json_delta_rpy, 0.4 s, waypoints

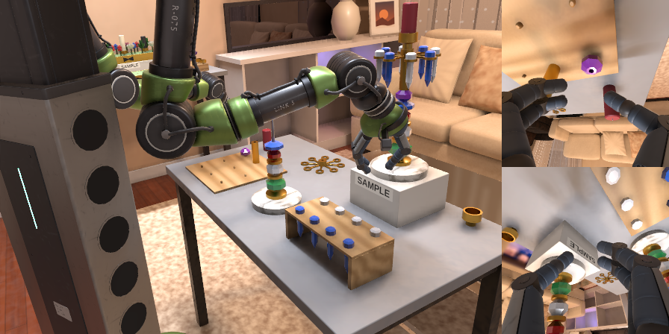R 339 -438 179, 31 14 -94, -42 91 0, 31, tips 0 -24 146, 12 24 147, -12 24 147. L 649 120 74, 24 -35 -91, 79 61 -3, 43, tips 0 31 130, 12 -29 131, -12 -29 131. Base. Camera -498 -659 538, 77 51 -39, 52 -85 -7

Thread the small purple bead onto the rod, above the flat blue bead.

{"right": {"position": {"x": -0.4, "y": -0.2, "z": 0.1}, "grip": 0.24, "thumb": {"thumb_x": 0.0, "thumb_y": -0.3, "thumb_z": 0.1}, "index": {"index_x": 0.0, "index_y": 0.3, "index_z": -0.1}, "middle": {"middle_x": 0.0, "middle_y": 0.3, "middle_z": -0.1}}, "left": {"position": {"x": 11.9, "y": -3.5, "z": -66.5}, "rotation": {"roll": 0.4, "pitch": -0.4, "yaw": 0.0}, "thumb": {"thumb_x": 0.0, "thumb_y": -0.2, "thumb_z": -0.1}, "index": {"index_x": 0.0, "index_y": -0.5, "index_z": -0.5}, "middle": {"middle_x": 0.0, "middle_y": -0.4, "middle_z": -0.1}}, "base": {"forward": 0.3, "left": 0.0, "turn_left": 0.0}}
